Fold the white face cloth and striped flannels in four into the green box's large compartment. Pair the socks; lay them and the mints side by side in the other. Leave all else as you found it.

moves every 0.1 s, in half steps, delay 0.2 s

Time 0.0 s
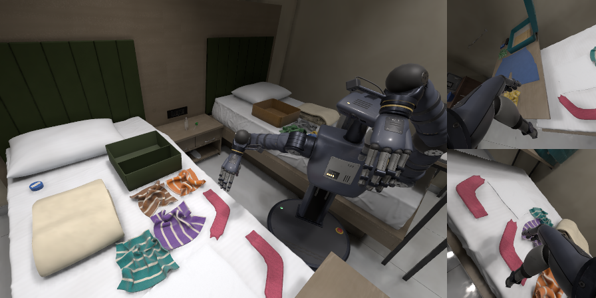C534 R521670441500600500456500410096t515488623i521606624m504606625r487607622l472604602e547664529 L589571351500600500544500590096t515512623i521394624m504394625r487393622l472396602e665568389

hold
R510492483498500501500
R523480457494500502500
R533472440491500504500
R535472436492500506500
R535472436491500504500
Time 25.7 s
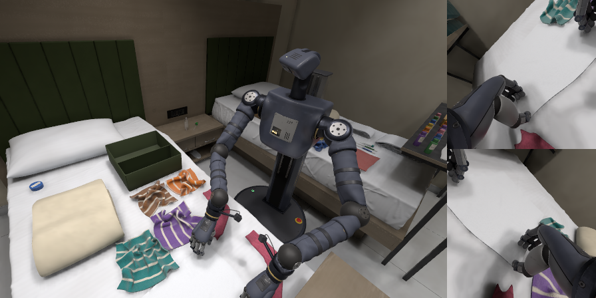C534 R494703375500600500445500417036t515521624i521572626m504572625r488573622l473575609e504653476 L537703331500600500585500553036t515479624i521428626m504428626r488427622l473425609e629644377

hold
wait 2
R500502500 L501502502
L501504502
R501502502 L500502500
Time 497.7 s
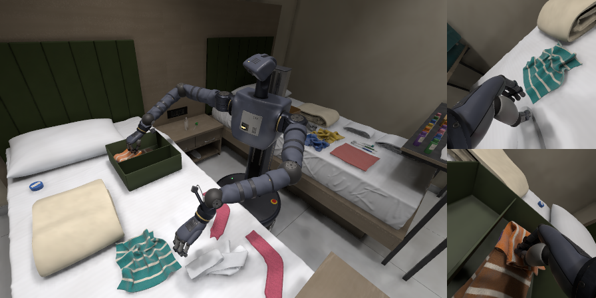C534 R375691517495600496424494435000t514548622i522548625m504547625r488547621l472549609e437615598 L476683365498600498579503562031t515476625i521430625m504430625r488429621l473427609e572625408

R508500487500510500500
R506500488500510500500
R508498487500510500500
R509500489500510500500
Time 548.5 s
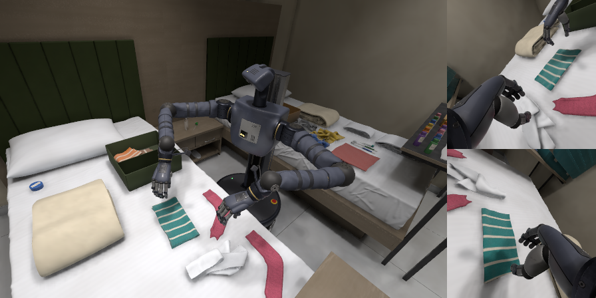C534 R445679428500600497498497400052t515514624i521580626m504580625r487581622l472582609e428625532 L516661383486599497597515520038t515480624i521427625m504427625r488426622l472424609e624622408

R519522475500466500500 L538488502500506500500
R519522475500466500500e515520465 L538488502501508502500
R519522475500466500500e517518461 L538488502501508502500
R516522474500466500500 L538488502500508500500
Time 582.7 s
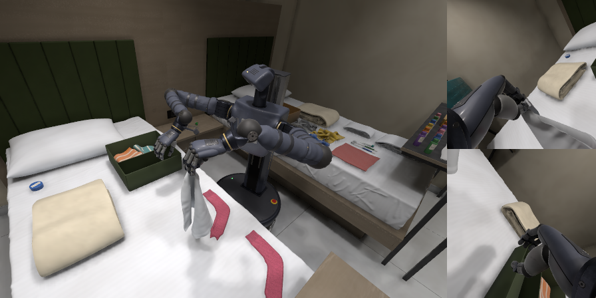C534 R435658470477597495445483418040t515519624i521574626m504574625r488575622l472577609e427615567 L479605385460591491589541519000t516462625i522447626m504450626r487453621l472451609e592602407

L463496551
L465496547500502500500e474484508
L479498529500502500500e485488506
Le497496502
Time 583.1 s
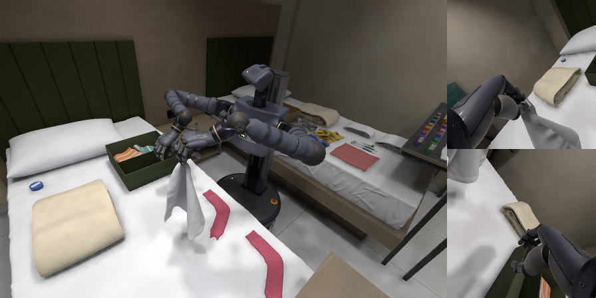C534 R435659470477597495445483418040t515519624i521574626m504574625r488575622l472577609e427615567 L470604397460591493590541517000t516462625i522447626m504450626r487453621l472451609e586600408

hold
hold
L500498500
hold
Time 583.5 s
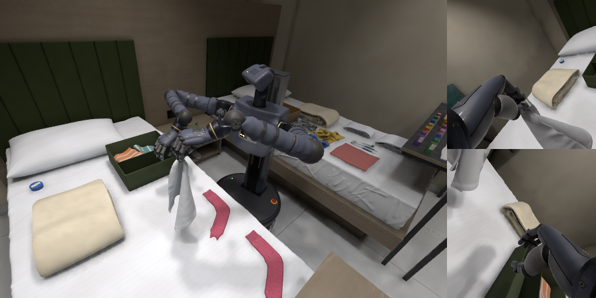C534 R435659470477597495445483418040t515519624i521574626m504574625r488575622l472577609e427615567 L468604399460591493590541516000t516462625i522447626m504450626r487453621l472451609e584598409

hold
hold
hold
hold
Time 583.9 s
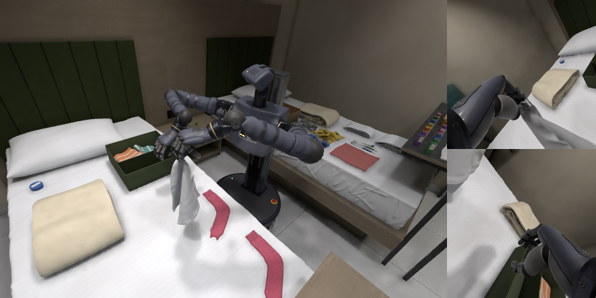C534 R435659470477597495445483418040t515519624i521574626m504574625r488575622l472577609e427615567 L468604399460591493590541516000t516462625i522447626m504450626r487453621l472451609e584598409

hold
hold
hold
hold
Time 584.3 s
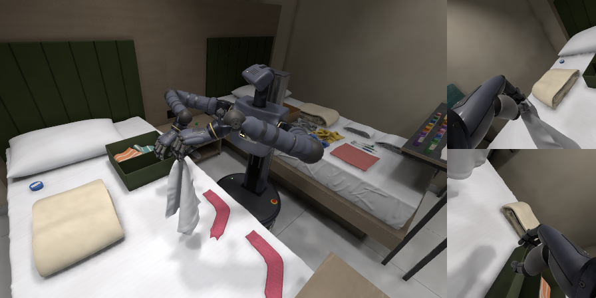C534 R435658470477597495445483418040t515519624i521574626m504574625r488575622l472577609e427615567 L468604399460591493590541516000t516462625i522447626m504450626r487453621l472451609e584598409

hold
hold
hold
hold
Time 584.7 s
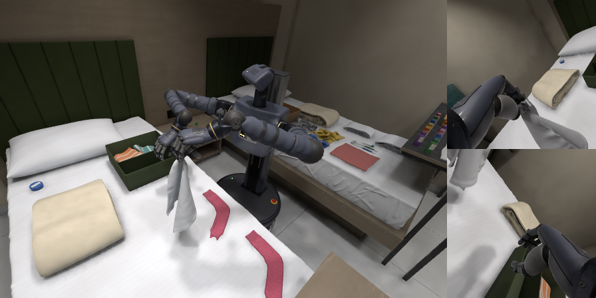C534 R435659470477597495445483418040t515519624i521574626m504574625r488575622l472577609e427615567 L468604399460591493590541516000t516462625i522447626m504450626r487453621l472451609e584598409

hold
hold
hold
hold
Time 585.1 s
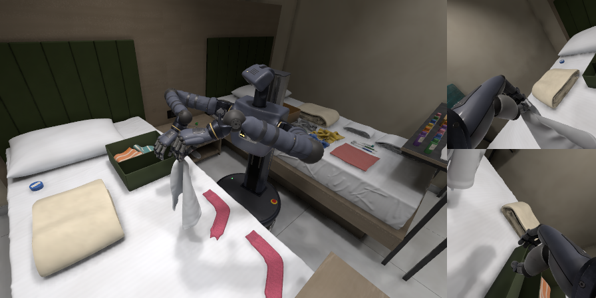C534 R435659470477597495445483418040t515519624i521574626m504574625r488575622l472577609e427615567 L468604399460591493590541516000t516462625i522447626m504450626r487453621l472451609e584598409

hold
hold
hold
hold
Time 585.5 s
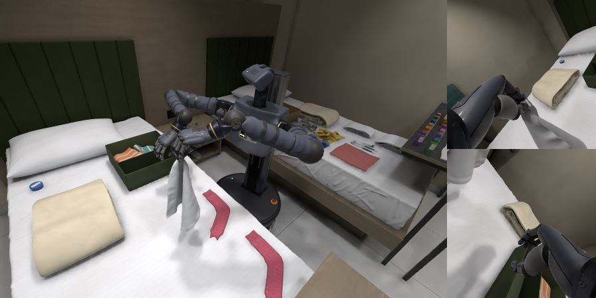C534 R435659470477597495445483418040t515519624i521574626m504574625r488575622l472577609e427615567 L468604399460591493590541516000t516462625i522447626m504450626r487453621l472451609e584598409

hold
hold
hold
hold
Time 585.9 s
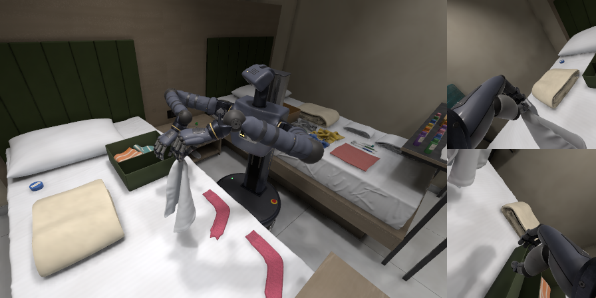C534 R435659470477597495445483418040t515519624i521574626m504574625r488575622l472577609e427615567 L468604399460591493590541516000t516462625i522447626m504450626r487453621l472451609e584598409

hold
hold
hold
hold
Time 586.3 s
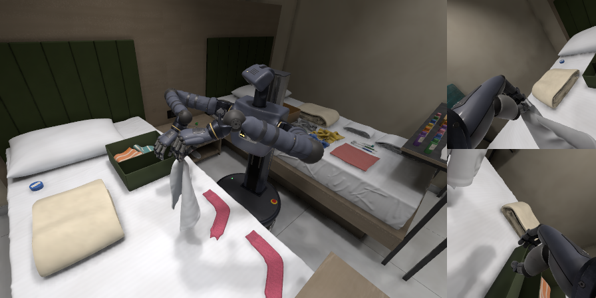C534 R435659470477597495445483418040t515519624i521574626m504574625r488575622l472577609e427615567 L468604399460591493590541516000t516462625i522447626m504450626r487453621l472451609e584598409

hold
hold
hold
hold
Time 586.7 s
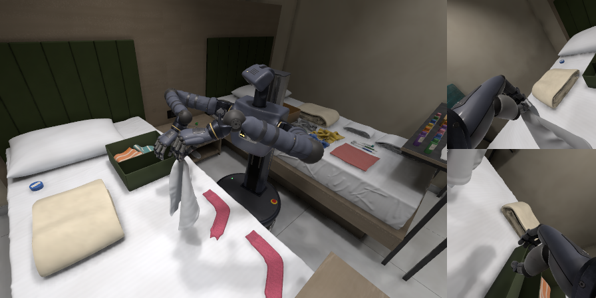C534 R435659470477597495445483418040t515519624i521574626m504574625r488575622l472577609e427615567 L468604399460591493590541516000t516462625i522447626m504450626r487453621l472451609e584598409

hold
hold
hold
hold
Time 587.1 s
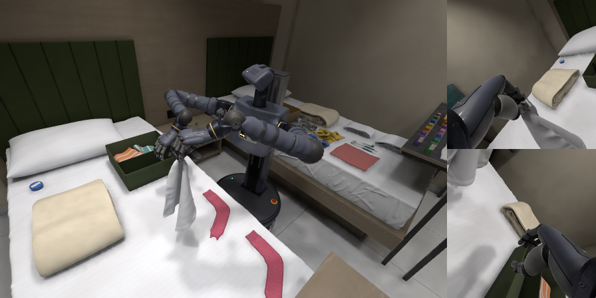C534 R435659470477597495445483418040t515519624i521574626m504574625r488575622l472577609e427615567 L468604399460591493590541516000t516462625i522447626m504450626r487453621l472451609e584598409

hold
hold
hold
hold
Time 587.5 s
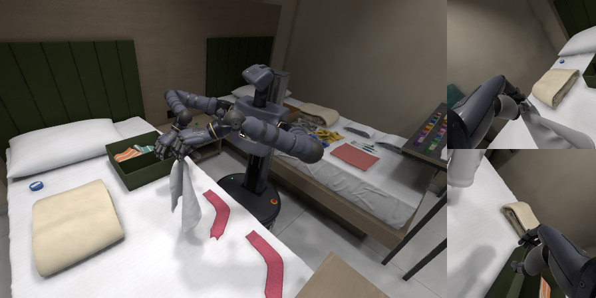C534 R435659470477597495445483418040t515519624i521574626m504574625r488575622l472577609e427615567 L468604399460591493590541516000t516462625i522447626m504450626r487453621l472451609e584598409

hold
hold
hold
hold
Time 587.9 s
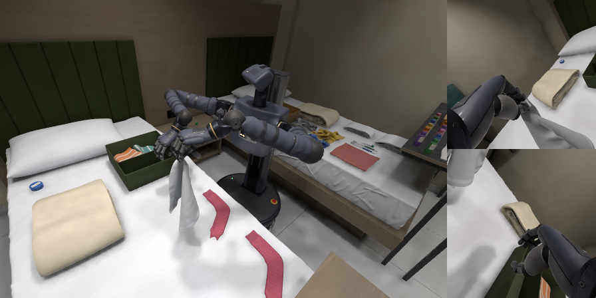C534 R435659470477597495445483418040t515519624i521574626m504574625r488575622l472577609e427615567 L468604399460591493590541516000t516462625i522447626m504450626r487453621l472451609e584598409

hold
hold
hold
hold
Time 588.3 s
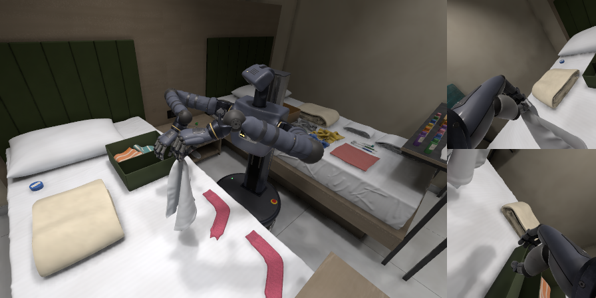C534 R435659470477597495445483418040t515519624i521574626m504574625r488575622l472577609e427615567 L468604399460591493590541516000t516462625i522447626m504450626r487453621l472451609e584598409

hold
hold
hold
hold
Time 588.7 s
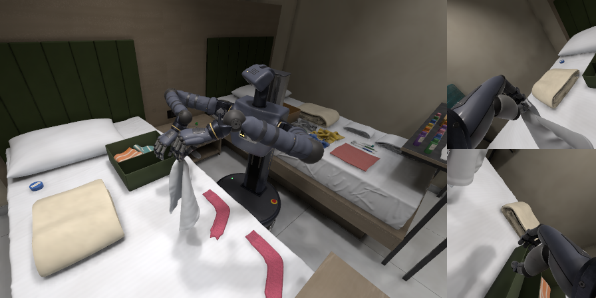C534 R435659470477597495445483418040t515519624i521574626m504574625r488575622l472577609e427615567 L468604399460591493590541516000t516462625i522447626m504450626r487453621l472451609e584598409

hold
hold
hold
hold
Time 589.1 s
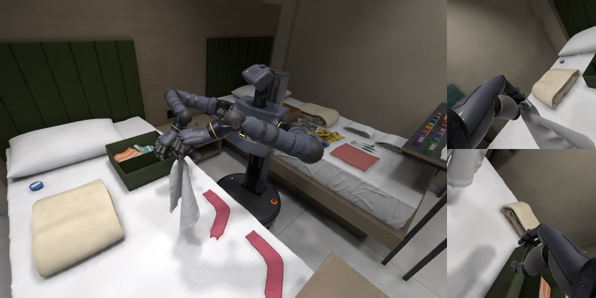C534 R435659470477597495445483418040t515519624i521574626m504574625r488575622l472577609e427615567 L468604399460591493590541516000t516462625i522447626m504450626r487453621l472451609e584598409

hold
hold
hold
hold
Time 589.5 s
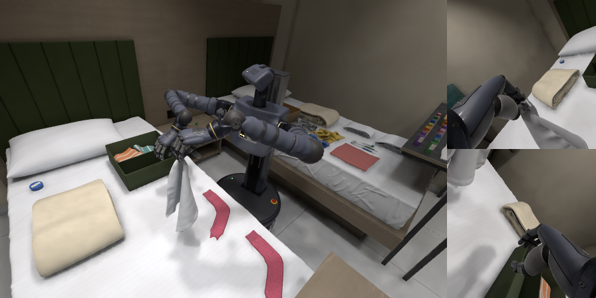C534 R435659470477597495445483418040t515519624i521574626m504574625r488575622l472577609e427615567 L468604399460591493590541516000t516462625i522447626m504450626r487453621l472451609e584598409

hold
hold
hold
hold
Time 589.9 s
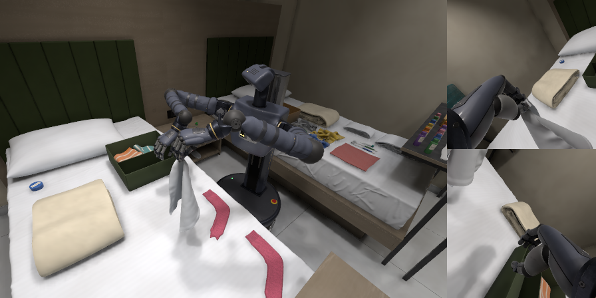C534 R435659470477597495445483418040t515519624i521574626m504574625r488575622l472577609e427615567 L468604399460591493590541516000t516462625i522447626m504450626r487453621l472451609e584598409

hold
hold
hold
hold
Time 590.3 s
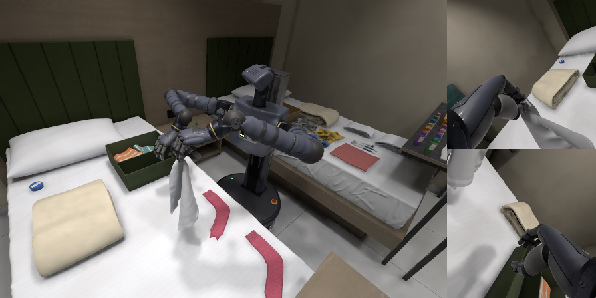C534 R435659470477597495445483418040t515519624i521574626m504574625r488575622l472577609e427615567 L468604399460591493590541516000t516462625i522447626m504450626r487453621l472451609e584598409

hold
hold
hold
hold
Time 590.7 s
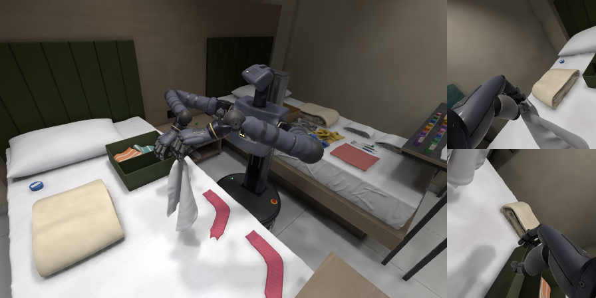C534 R435659470477597495445483418040t515519624i521574626m504574625r488575622l472577609e427615567 L468604399460591493590541516000t516462625i522447626m504450626r487453621l472451609e584598409

hold
hold
hold
hold
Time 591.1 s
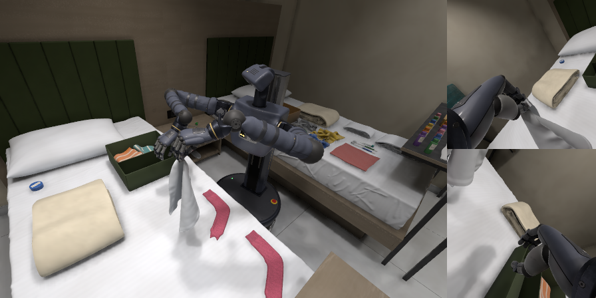C534 R435659470477597495445483418040t515519624i521574626m504574625r488575622l472577609e427615567 L468604399460591493590541516000t516462625i522447626m504450626r487453621l472451609e584598409

hold
hold
hold
hold
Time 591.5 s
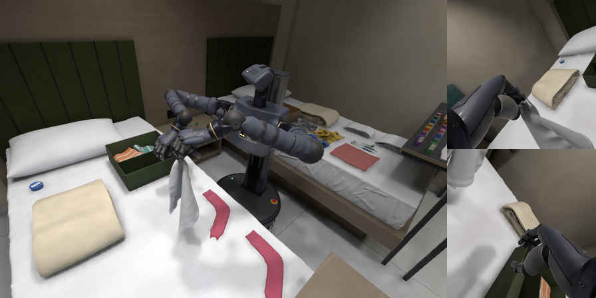C534 R435659470477597495445483418040t515519624i521574626m504574625r488575622l472577609e427615567 L468604399460591493590541516000t516462625i522447626m504450626r487453621l472451609e584598409

hold
hold
hold
hold
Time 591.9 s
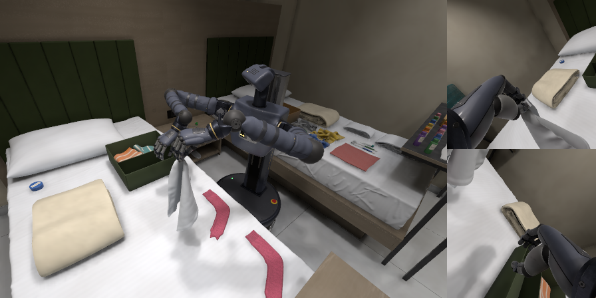C534 R435659470477597495445483418040t515519624i521574626m504574625r488575622l472577609e427615567 L468604399460591493590541516000t516462625i522447626m504450626r487453621l472451609e584598409

hold
hold
hold
hold
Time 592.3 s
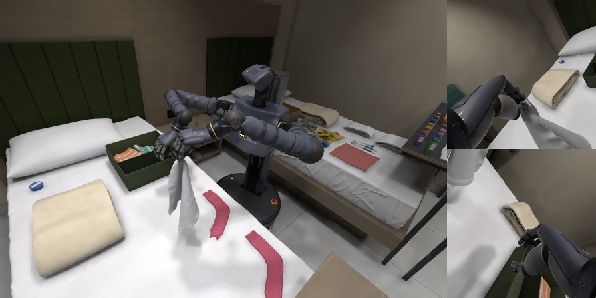C534 R435659470477597495445483418040t515519624i521574626m504574625r488575622l472577609e427615567 L468604399460591493590541516000t516462625i522447626m504450626r487453621l472451609e584598409

hold
hold
hold
hold
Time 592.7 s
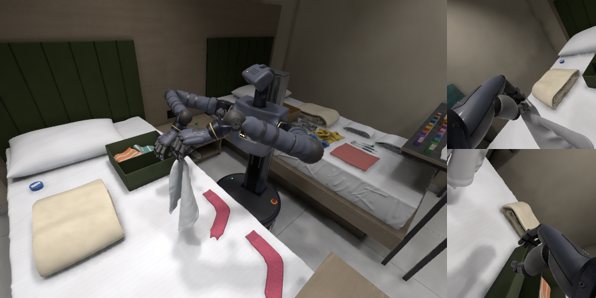C534 R435659470477597495445483418040t515519624i521574626m504574625r488575622l472577609e427615567 L468604399460591493590541516000t516462625i522447626m504450626r487453621l472451609e584598409

hold
hold
hold
hold
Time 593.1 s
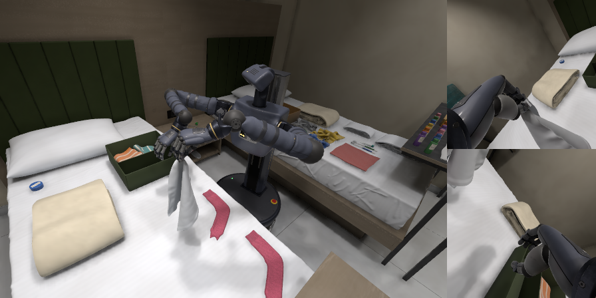C534 R435659470477597495445483418040t515519624i521574626m504574625r488575622l472577609e427615567 L468604399460591493590541516000t516462625i522447626m504450626r487453621l472451609e584598409

hold
hold
hold
hold
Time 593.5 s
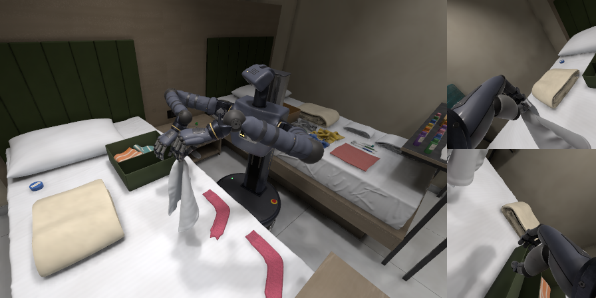C534 R435659470477597495445483418040t515519624i521574626m504574625r488575622l472577609e427615567 L468604399460591493590541516000t516462625i522447626m504450626r487453621l472451609e584598409

hold
hold
hold
hold
